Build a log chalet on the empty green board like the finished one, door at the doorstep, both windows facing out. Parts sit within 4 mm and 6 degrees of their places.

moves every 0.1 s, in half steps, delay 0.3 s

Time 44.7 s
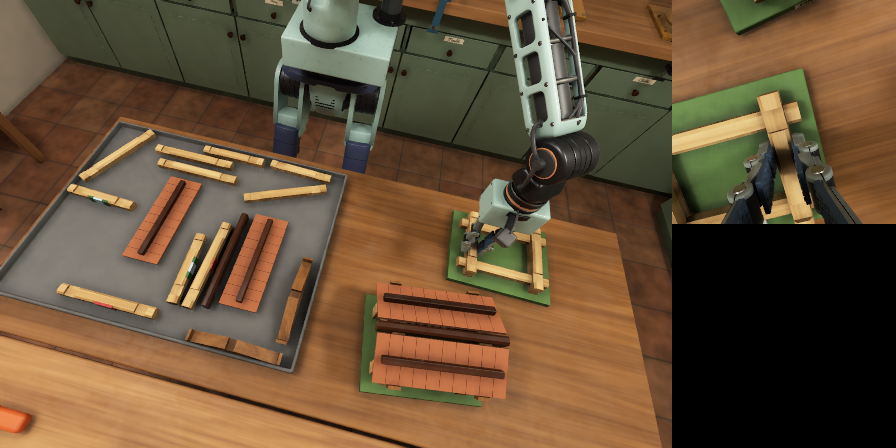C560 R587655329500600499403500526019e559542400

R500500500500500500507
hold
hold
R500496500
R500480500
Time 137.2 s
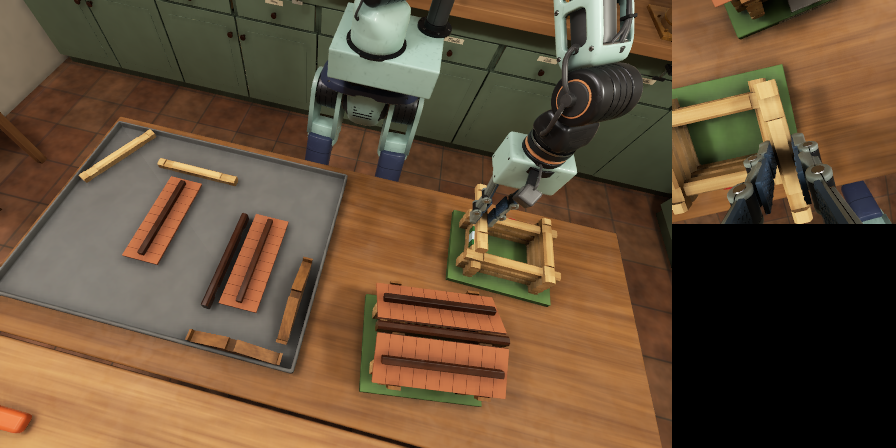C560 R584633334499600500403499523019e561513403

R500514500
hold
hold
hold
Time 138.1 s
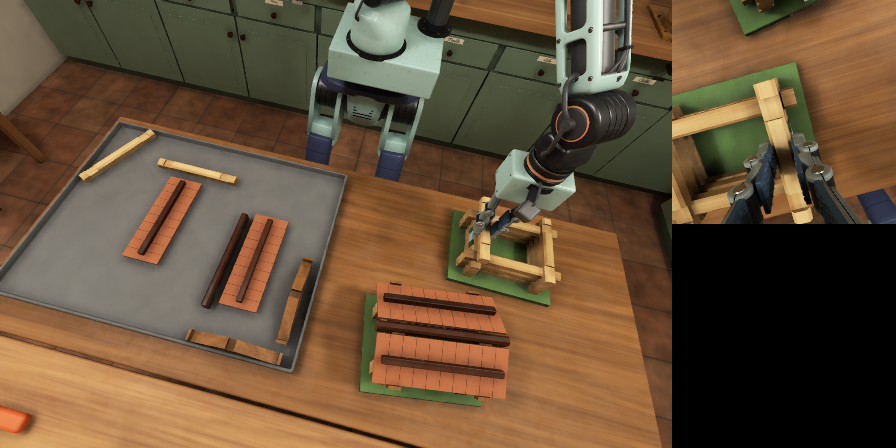C560 R588641332499600499403500525019e565518399

R500510500
R500506500
hold
hold
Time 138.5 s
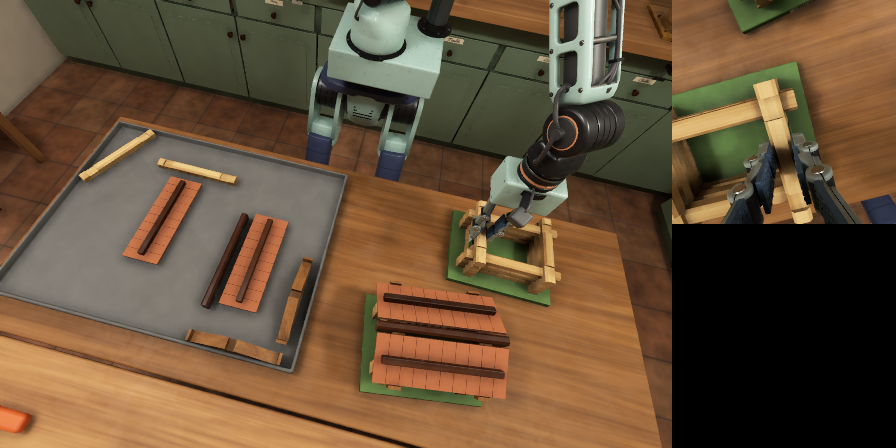C560 R588644332500600500403500525019e565519397

R500500500
R500494500
hold
R502498501497502501500
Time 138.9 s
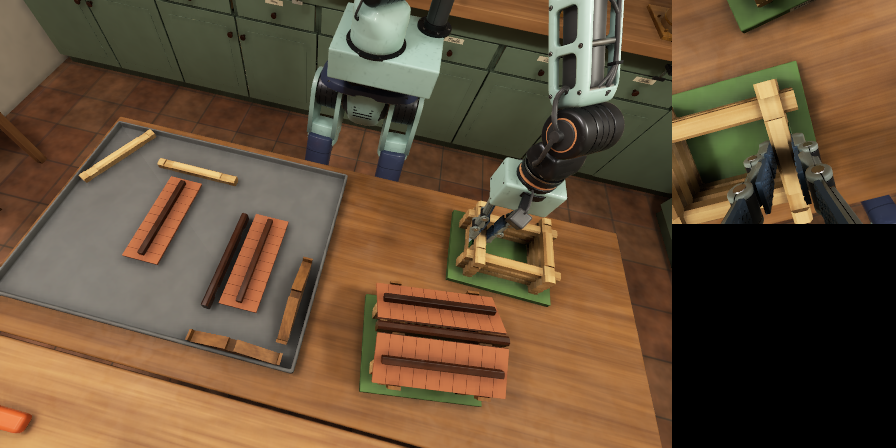C560 R588644332500600500403500525019e565519397

R502506501
R500508500
R498508499
hold
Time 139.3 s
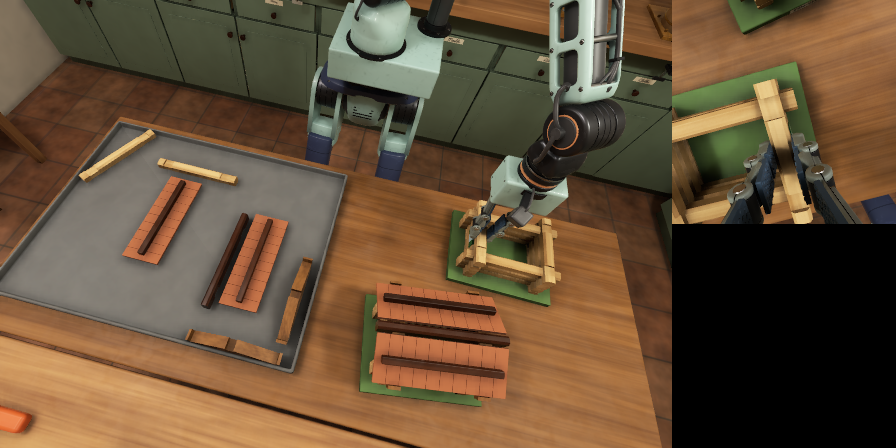C560 R588644332500600499403500526019e565519398

hold
hold
R500498500
R500492500500500500500
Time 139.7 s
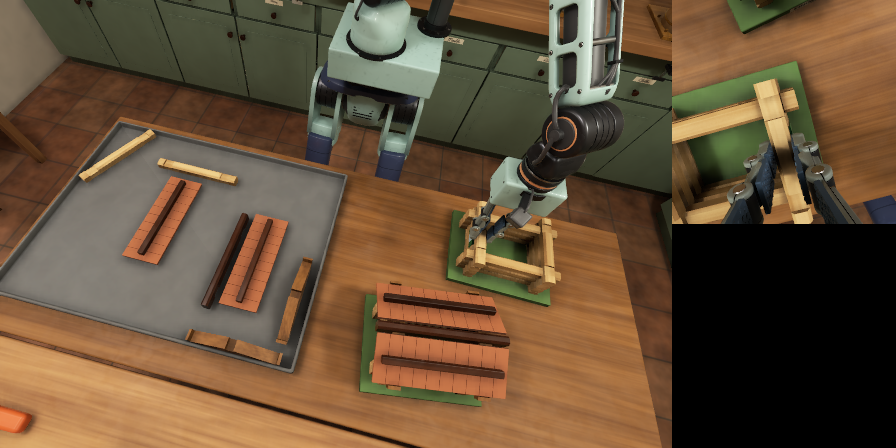C560 R588645332500600499404500526019e566519397

R500492500497500501500
R499498502493500501500
R499506502
R500510500
hold
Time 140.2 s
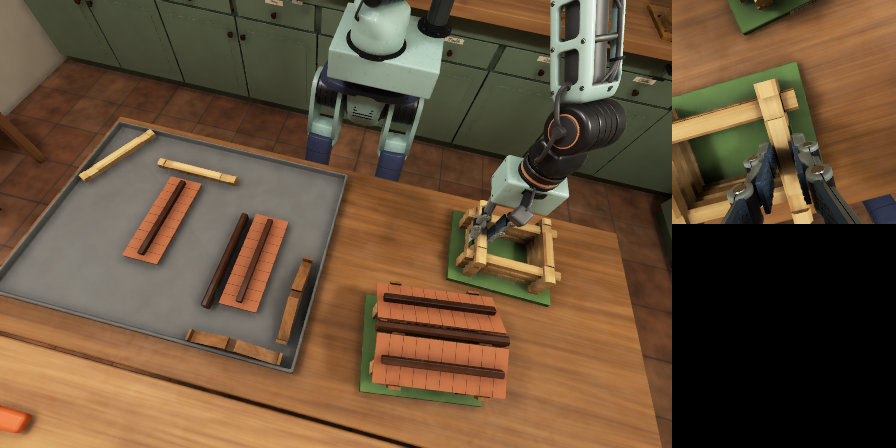C560 R588643332499600498404500526019e565519398

hold
R502500501
hold
hold
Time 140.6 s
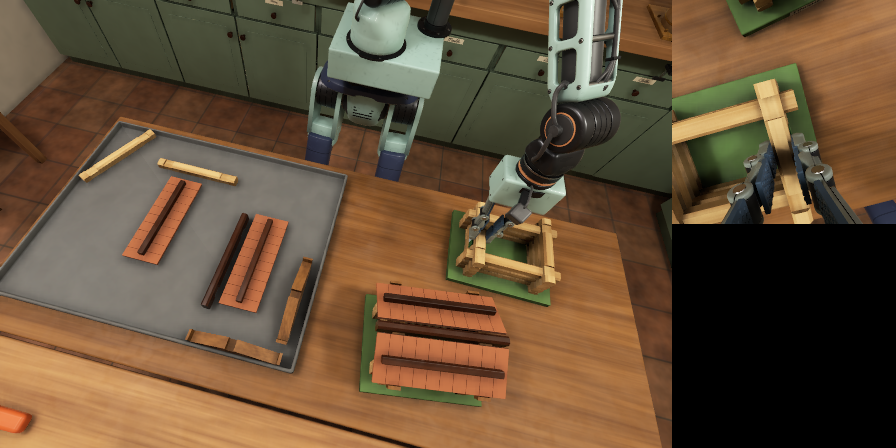C560 R588645332499600496404500526019e566518399

hold
R500500500500500500510
R500500500500500500508
hold
hold
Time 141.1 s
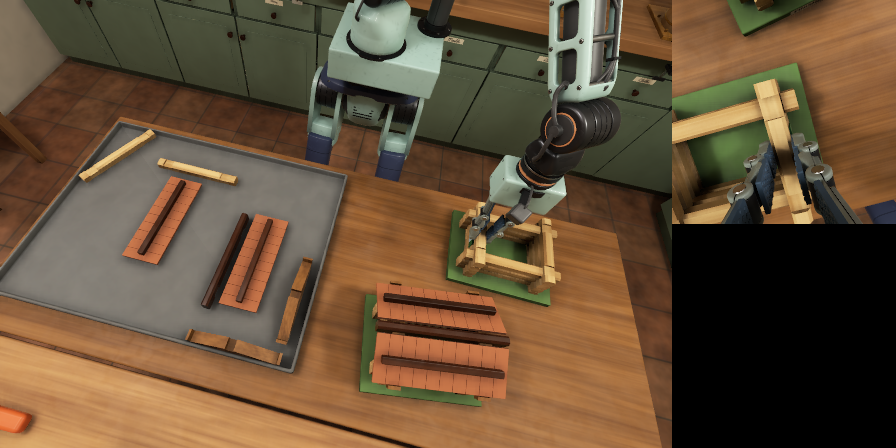C560 R588645332499600496404500526019e566518399

R500490500
R499470502
R490448504
R473434509
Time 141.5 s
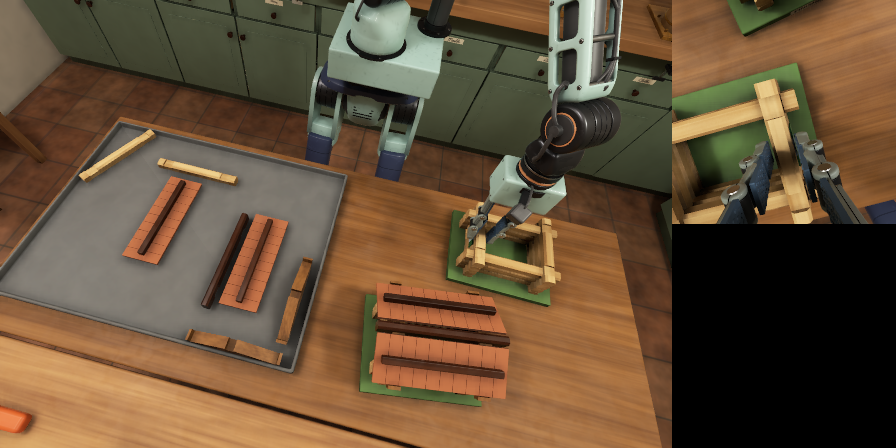C560 R588645332499600496404500526027e566518399

R444440516
R409454524502504501500
R384470531502506501500
R377484533
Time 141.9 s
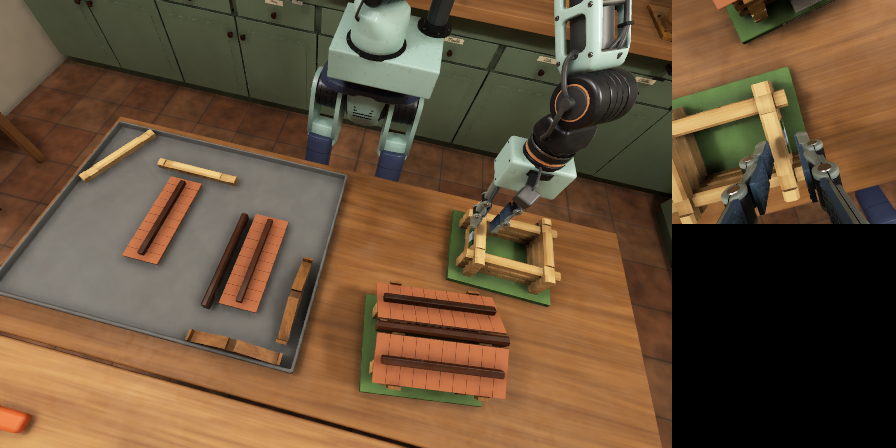C560 R584634334499600495404500526027e563513403

R377494533502504501500
R376498530502506501500
R375500532502508501500
R378500531502508501500
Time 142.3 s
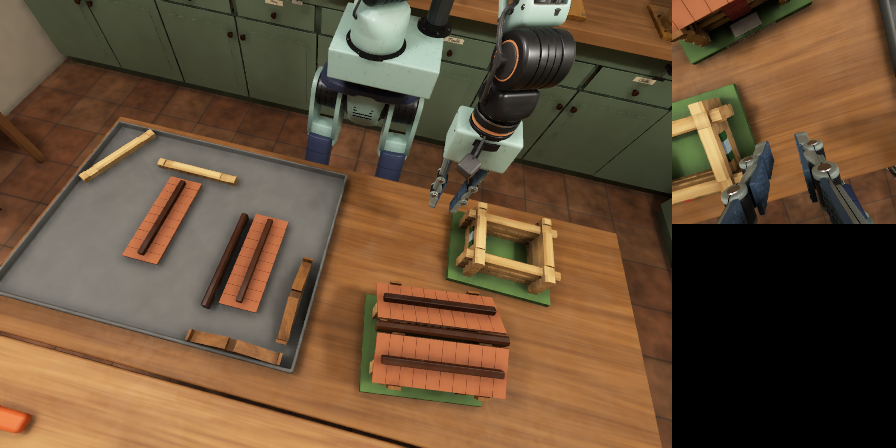C560 R560628341499600496404501529027e551505412

R375500532502508501500
R378500531502508501500
R375502532501508503500
R378500531501508503500
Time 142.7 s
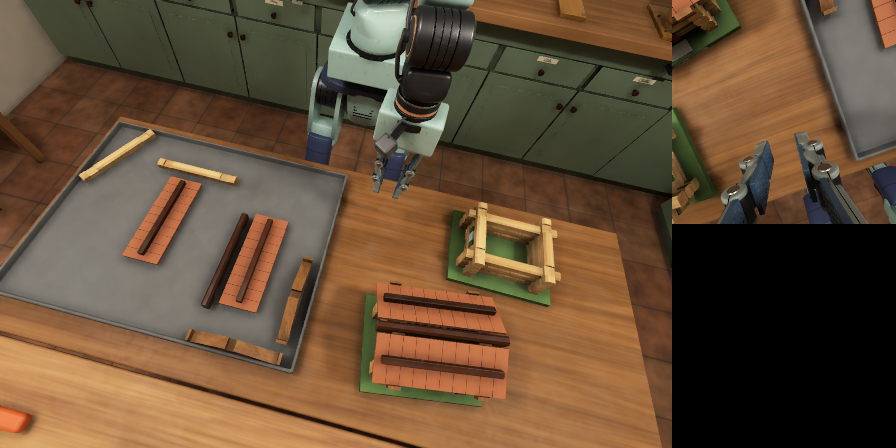C560 R533628348500600497406501535027e542502417

R378500531502508501500
R375500532502508501500e471506491
R375500532502508501500e471508486
R378500531501508503500
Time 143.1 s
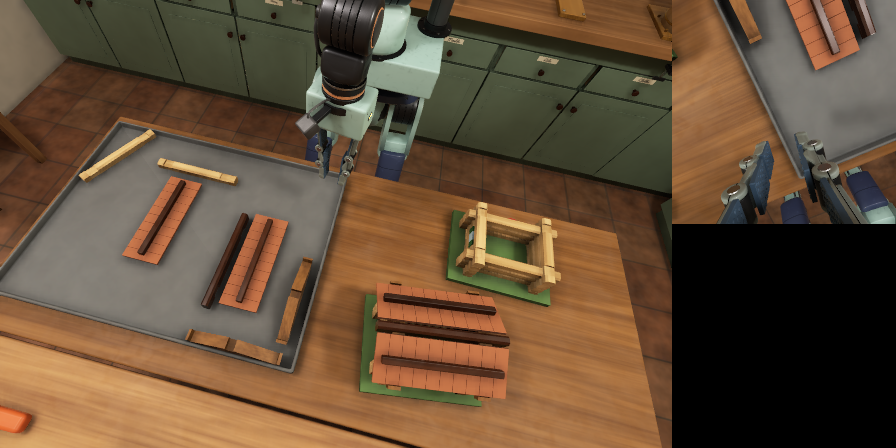C560 R507628355499600497408500540027e534501419

R377500533501508503500
R377500533500508500500
R375500532500510500500
R376502530502510501500
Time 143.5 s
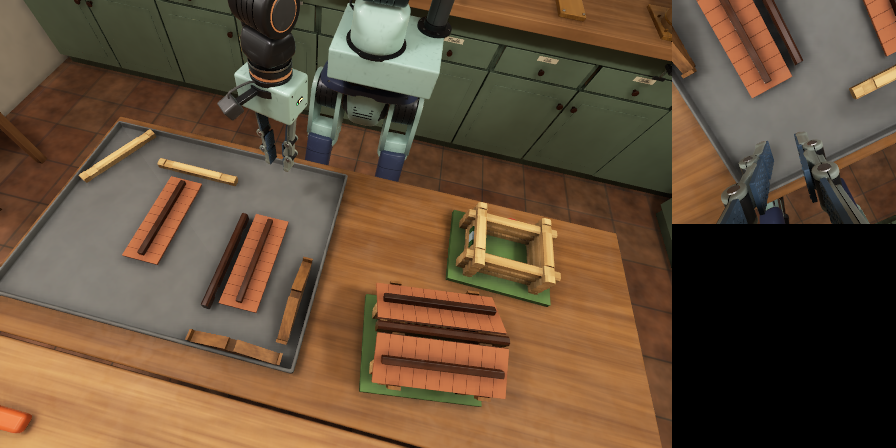C560 R480628362499600498411500545027e526503416

R378502531501508503500
R378500531501508503500
R375500532499508502500
R375500532500506500500
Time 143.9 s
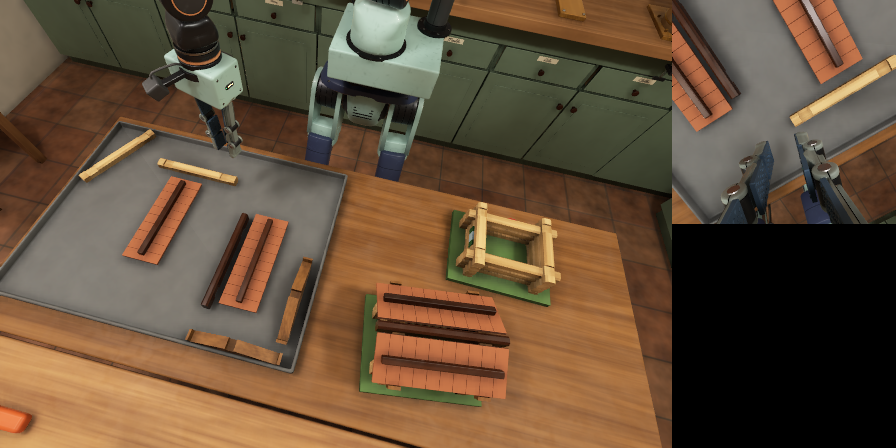C560 R453628369500600499414501551027e515507411

R377500533500506500500
R375502532501506503500
R378508531501506503500
R380516530499506502500
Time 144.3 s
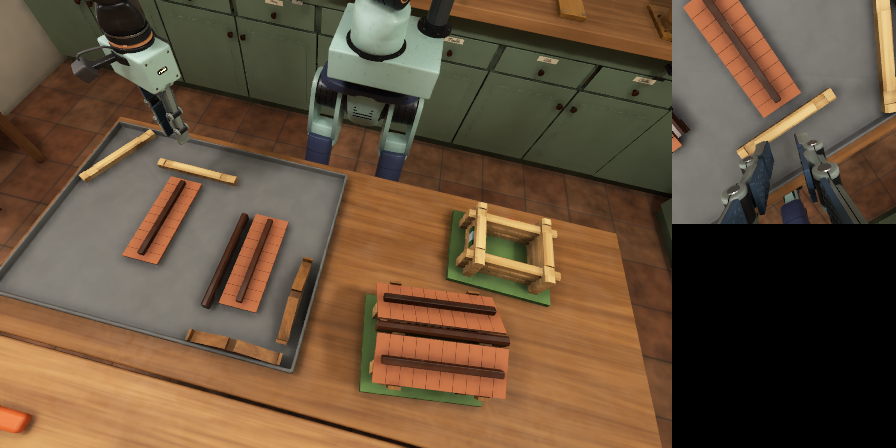C560 R427628376501600500417501555027e500515408

R387530528499506502500
R399546526499506502500
R422560518499504502500
R445568513
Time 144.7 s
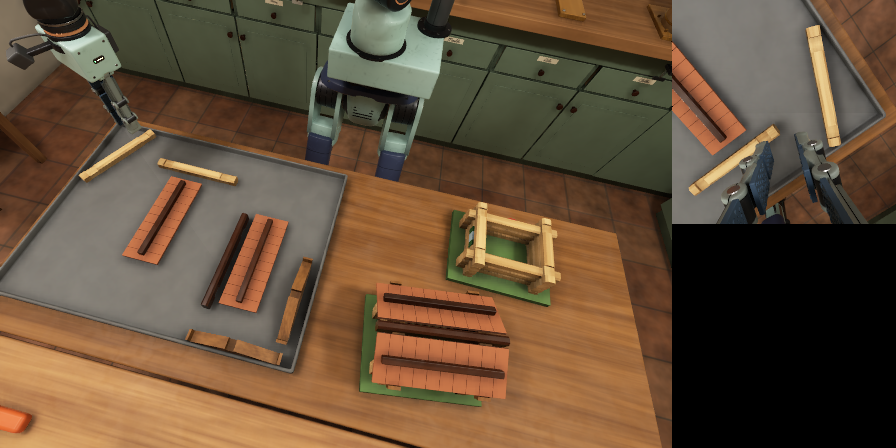C560 R400630383501600500419500559027e481528407

R470564505
R487556501
R494544500499502502500
R498528499
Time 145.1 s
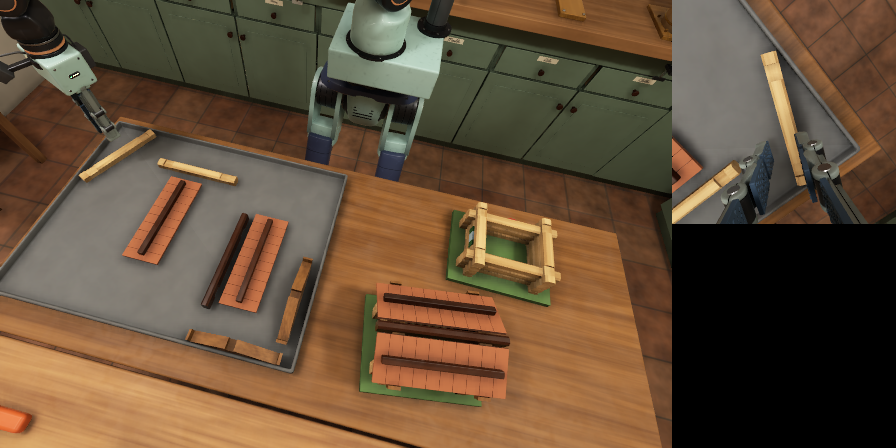C560 R385643388501600500421501561027e467545409

R500516500
hold
hold
hold
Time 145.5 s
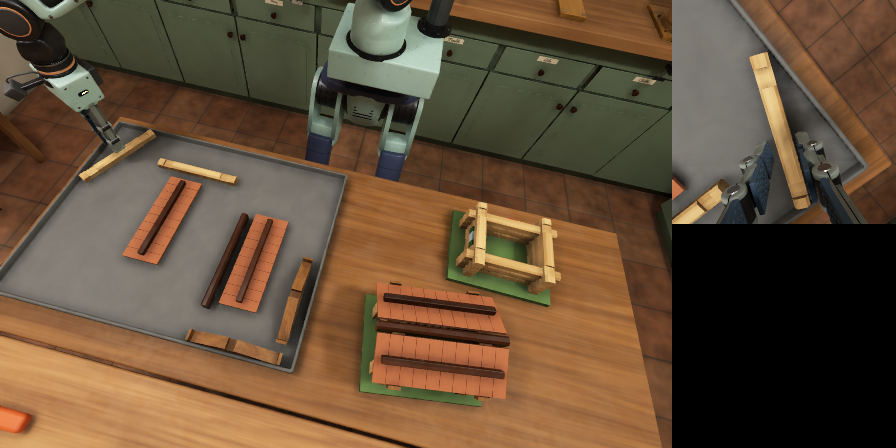C560 R384651388500600500421500562027e464551409

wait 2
R497514497e500514489
R496528494502498501500e496522488
R499538493e494522493
R499536497e494518498
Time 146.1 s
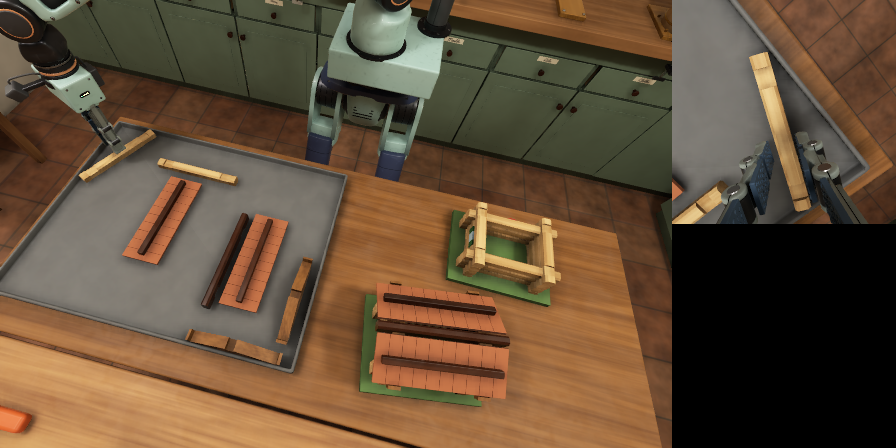C560 R384652388500600500421500562027e464551409

R500524500e496512499
Re500504500
hold
hold
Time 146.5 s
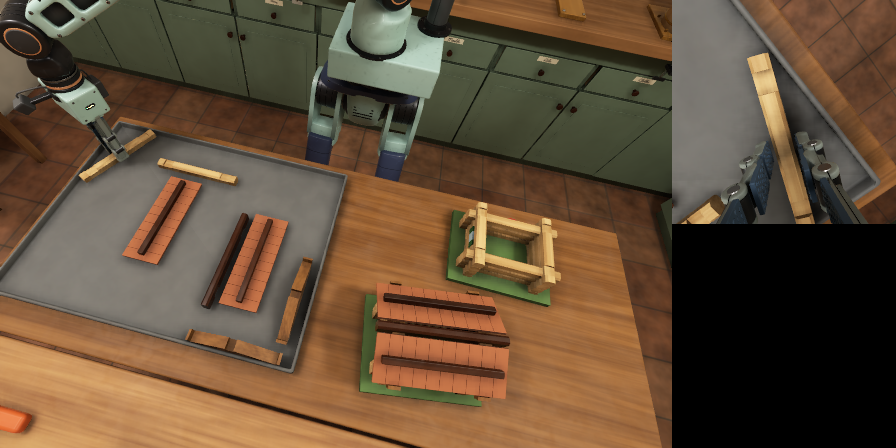C560 R384659387500600501421499561027e463556407

R500500500500500500473
R500500500
hold
hold
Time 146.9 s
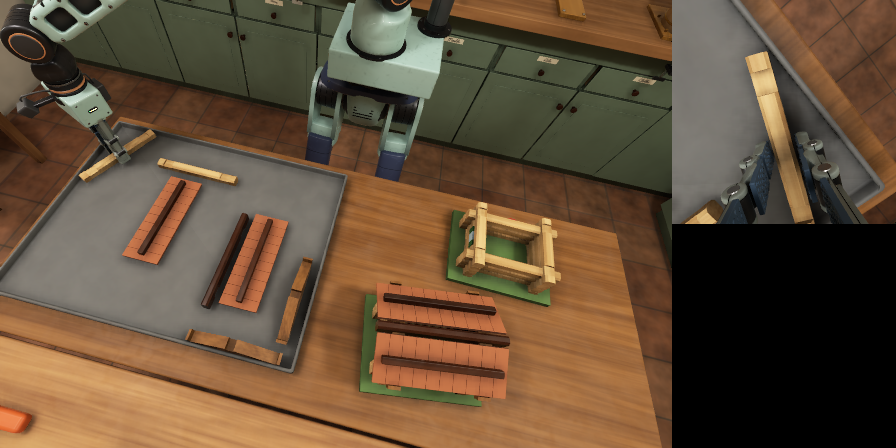C560 R384660387500600501421499561027e463557407

hold
hold
R500496500
R500478500
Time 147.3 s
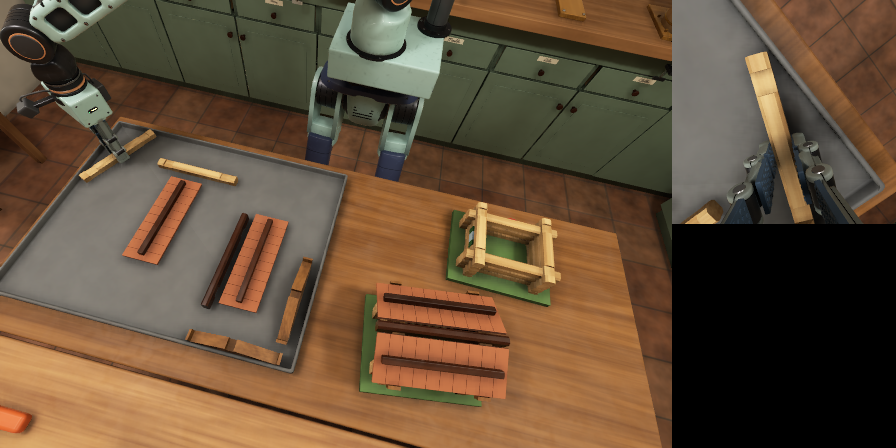C560 R384660387500600501421499561019e463557407

R502456501
R504432500
R512414496500502500500
R535398488500506500500
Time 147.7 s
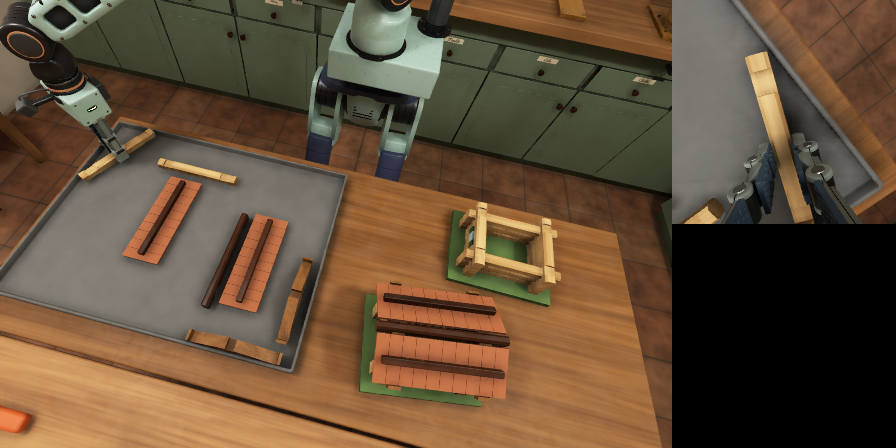C560 R384658387500600501421499561019e463555407

R561396481501510498500
R588412473501512498500
R608440468501514498500e592416481
R621466462501516498500
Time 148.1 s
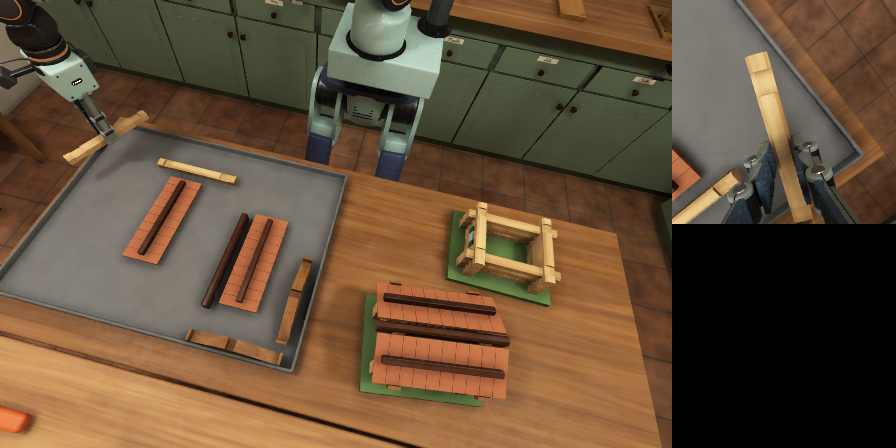C560 R387641386499600500422499563019e469544408

R626484460501516498500
R628496461501518498500
R628500461501520498500
R628500461501520498500
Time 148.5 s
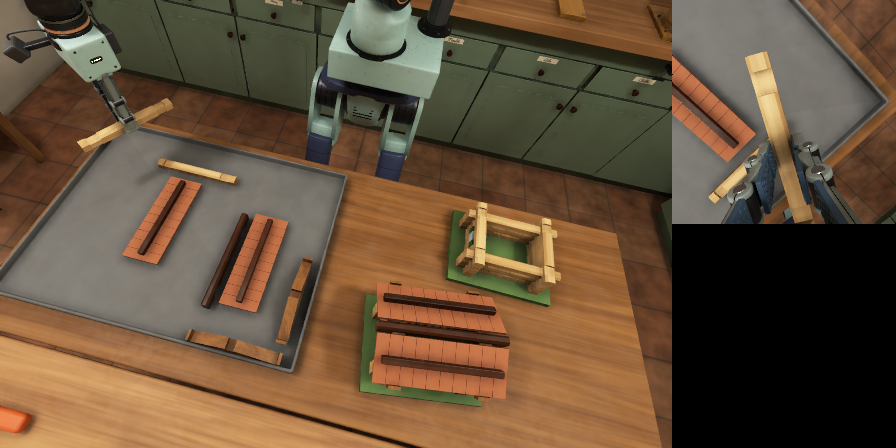C560 R409626379499600500429499570019e488525405

R629500459501520498500
R628500461501520498500
R625500462501522498500
R626500460501522498500
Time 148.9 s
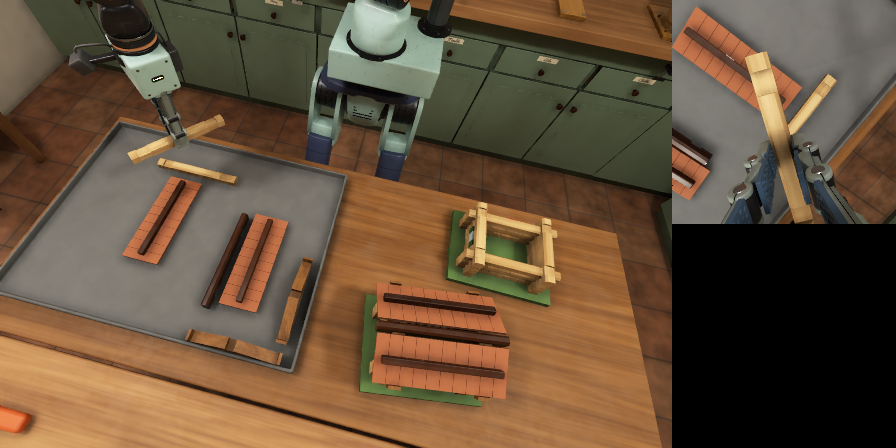C560 R436626370499600500440500580019e506514405

R629500459501522498500
R628500461501524498500
R628500461499524497500e561490509
R628500461499524497500e557492508
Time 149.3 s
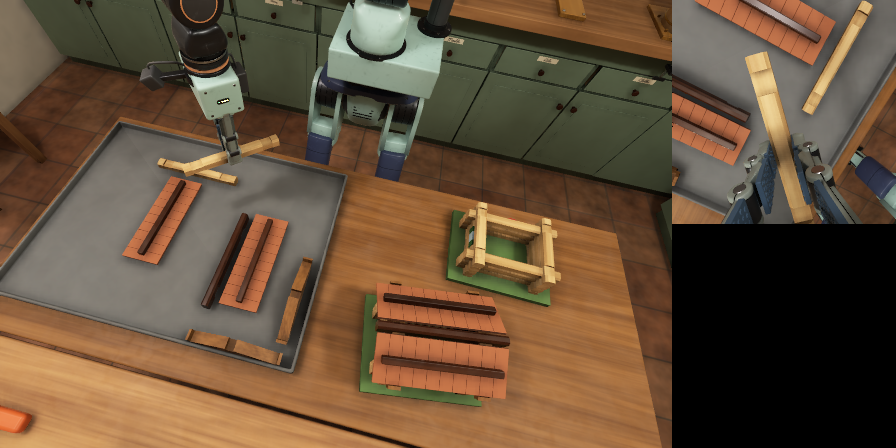C560 R464626361499600500453499588019e522508407

R628500461501524498500
R626500460501524498500
R628500461501524498500
R628500461498522499500
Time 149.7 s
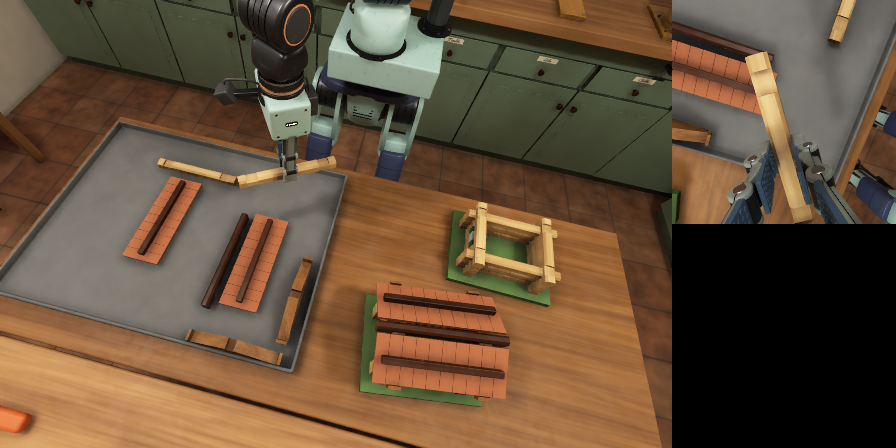C560 R491626352499600500470500595019e535505409

R626500460498522499500
R626500460499522497500
R629500459501522498500
R628500461500520500500
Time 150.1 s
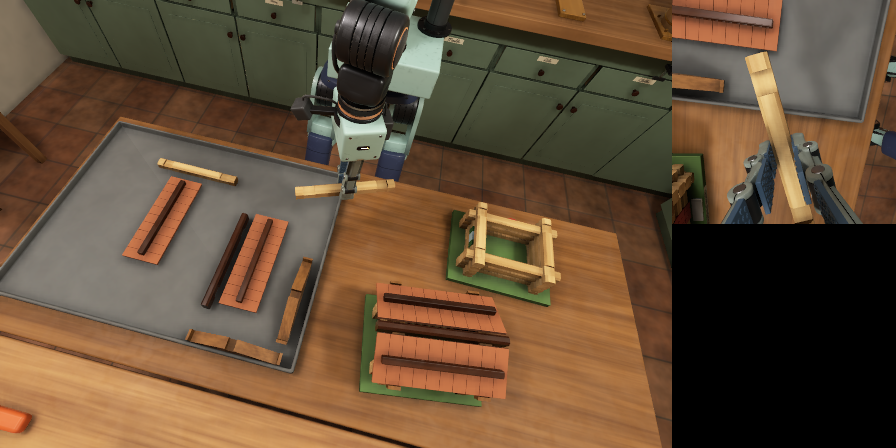C560 R519626343499600500486499599019e546505410

R630500461498520499500
R626500460499520497500e559530487
R623500461499518497500
R628502461498516499500
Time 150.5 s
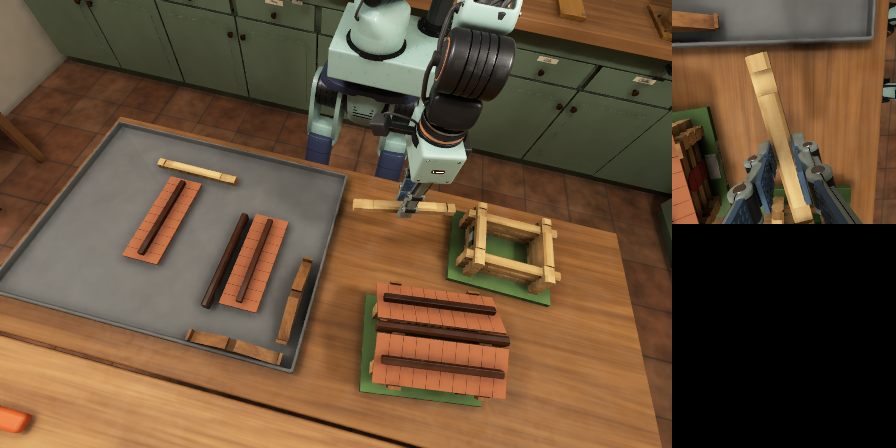C560 R546626334499600501502499600019e557509408

R625504462500514500500
R616510463501514498500
R601518467499512497500
R581528474497508497500
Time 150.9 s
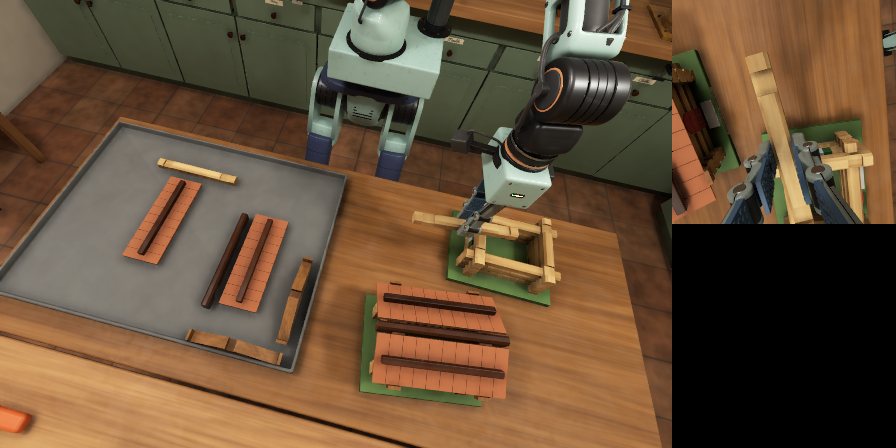C560 R574626326499600500516500599019e570517404

R564534480498506499500
R538538487
R518538492
R505526498
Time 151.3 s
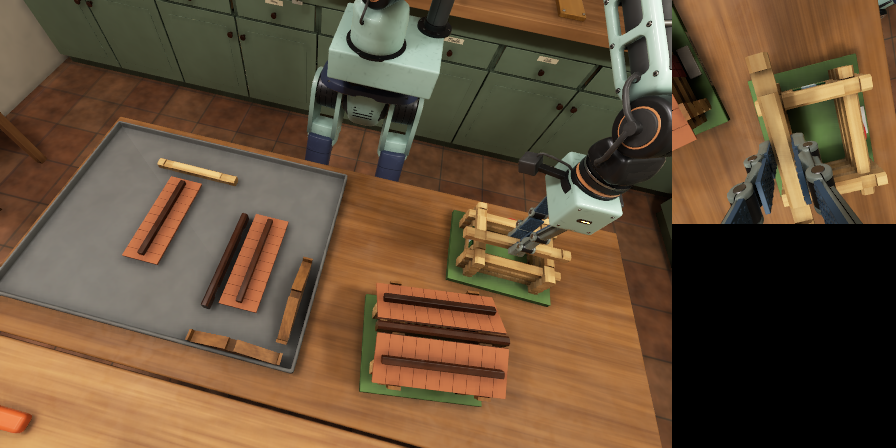C560 R596630319500600501524500597019e580527398

R500514500
hold
hold
hold
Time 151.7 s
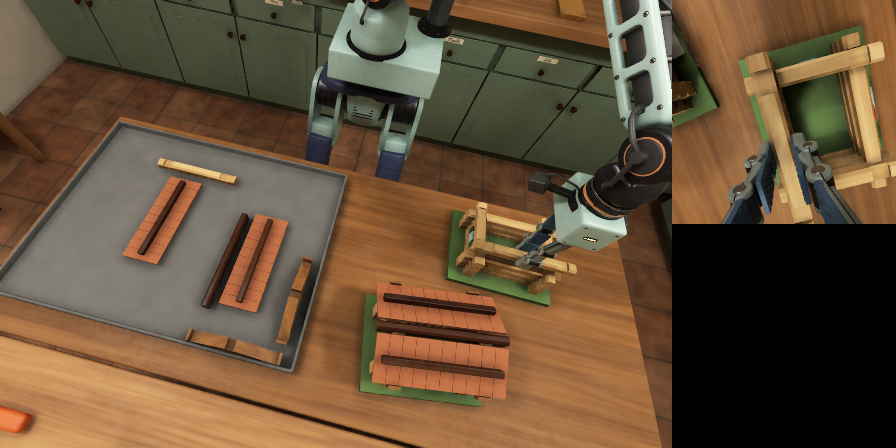C560 R602637316499600500526500597019e584533395

R500508500
R500518500
R500520500
R500514500498500499500
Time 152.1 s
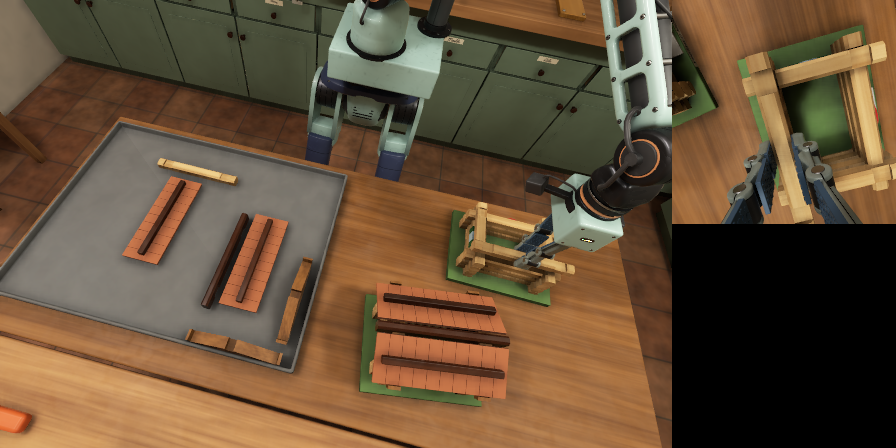C560 R602638317500600500526500597019e584533395

R500510500
R500510500
hold
hold
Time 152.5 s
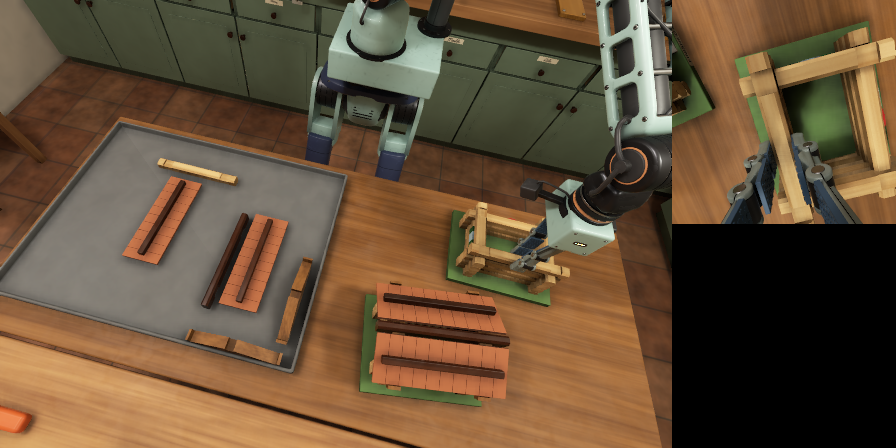C560 R602641317500600500526500597019e584534395

hold
R500498500
R500492500500500500500
R500492500500498504500
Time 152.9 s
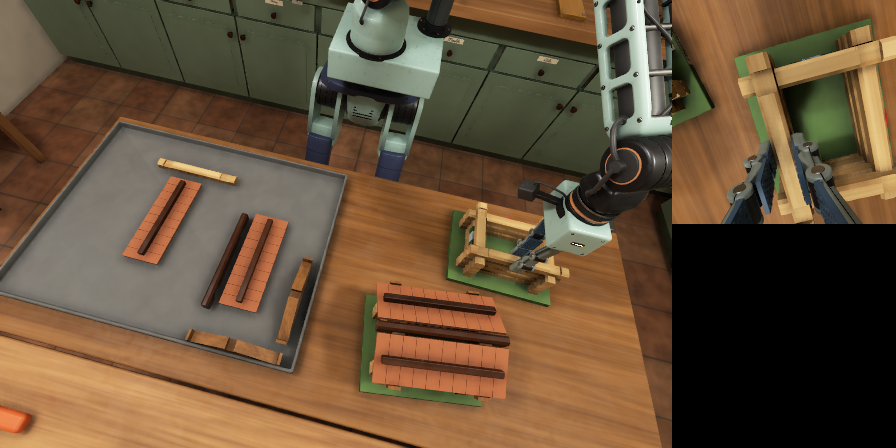C560 R602642316501600499526501597019e584534395

R499492502503498510500
R502498501503498508500
R502504501
R500506500
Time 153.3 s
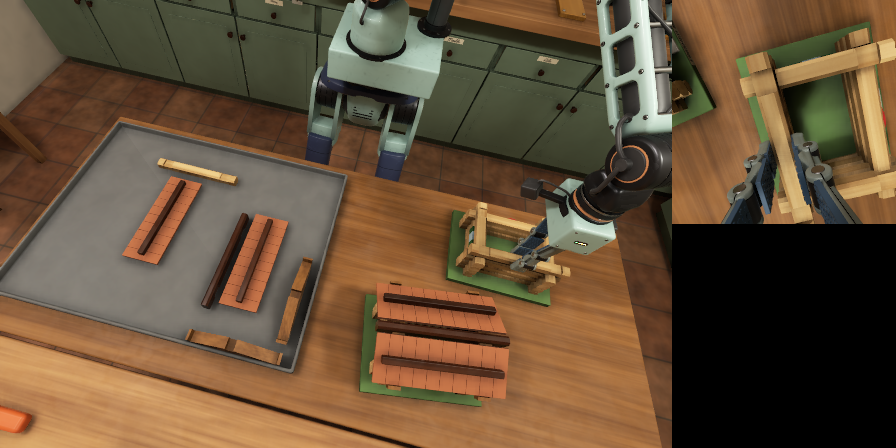C560 R602641317498600499525501597019e584534395

R500504500500500500500
hold
R500504500
R500506500500500500500
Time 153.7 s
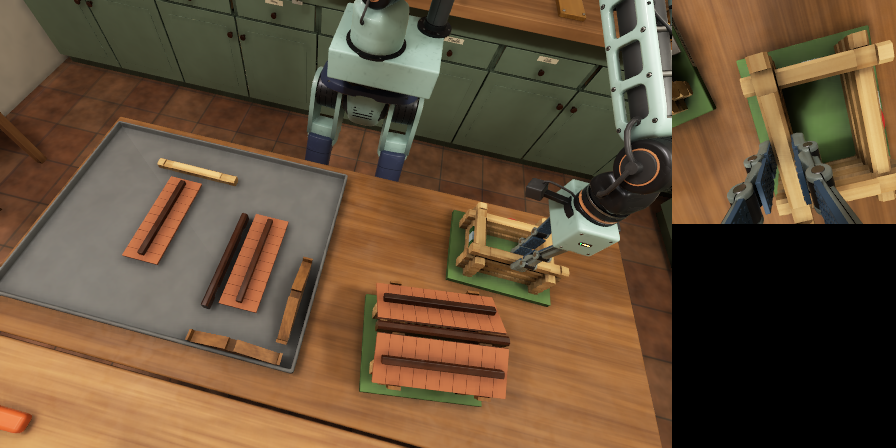C560 R602641317496600501524500597019e586536394

hold
R500506500499500497500
R500508500499500497500
hold
hold
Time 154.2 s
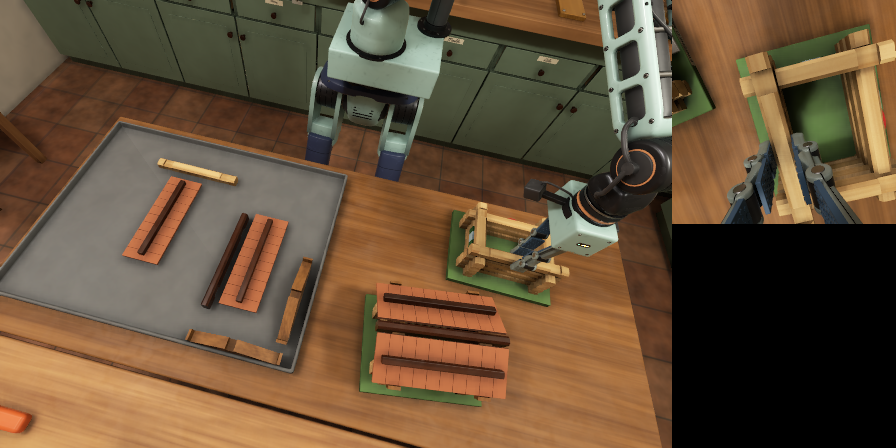C560 R602641317497600500524500597019e585536394

hold
R500500500
R500496500
R500496500500502500500
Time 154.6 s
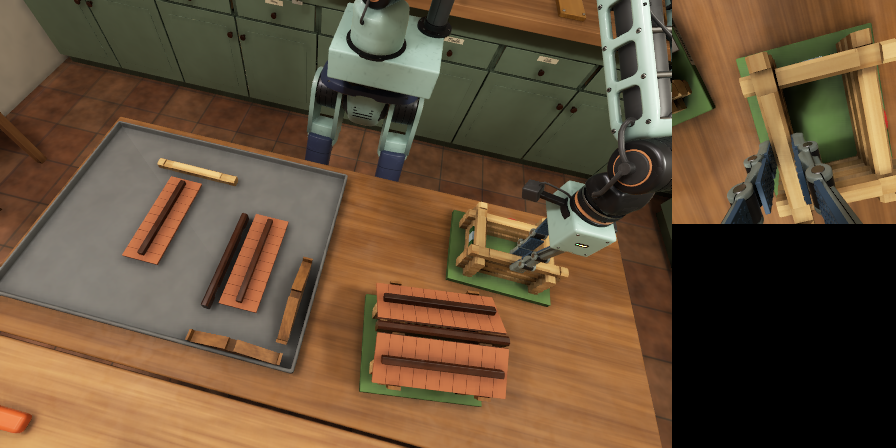C560 R602642317498600500524501597019e585535394

R499498502500502500500
R501504503500502500500
R502508501
hold
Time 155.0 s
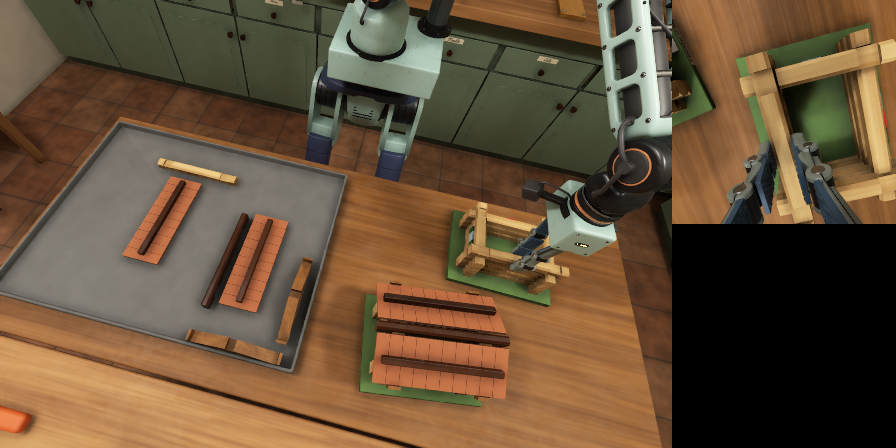C560 R602641317498600500525501597019e585535395

hold
R498500499
hold
R500500500500500500510
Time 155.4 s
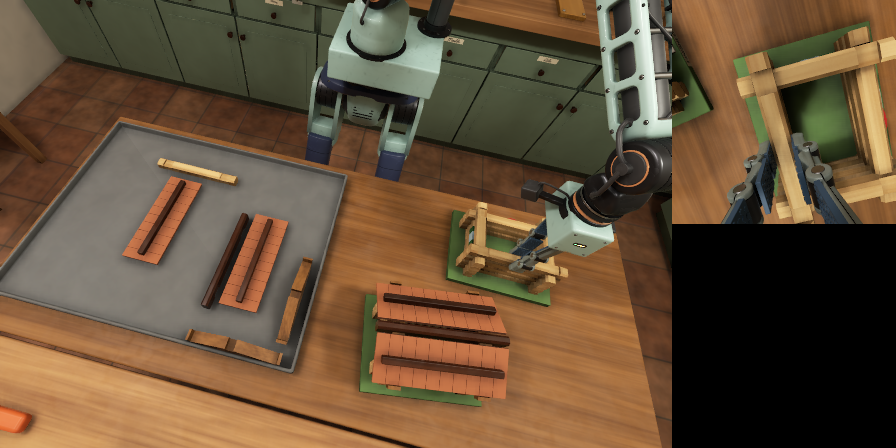C560 R602643317498600500526500597019e585535394

R500500500500500500508
hold
R500500500
R500496500
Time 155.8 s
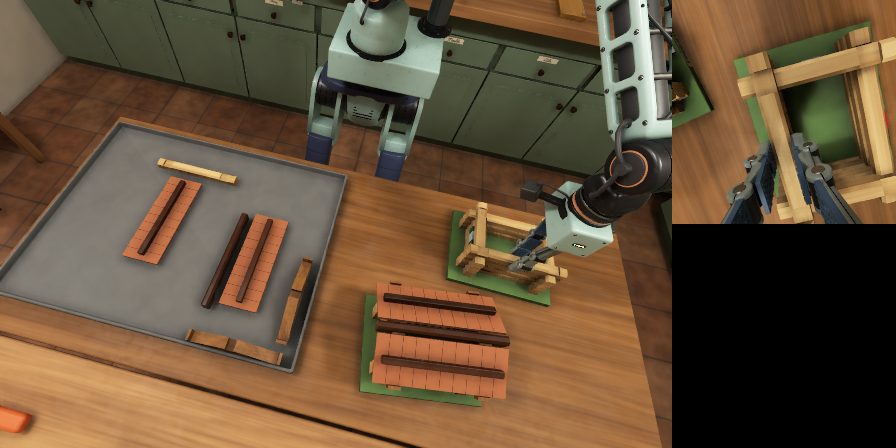C560 R602643317498600500526501597021e585535394

R500480500
R497462501
R480446507
R455442516
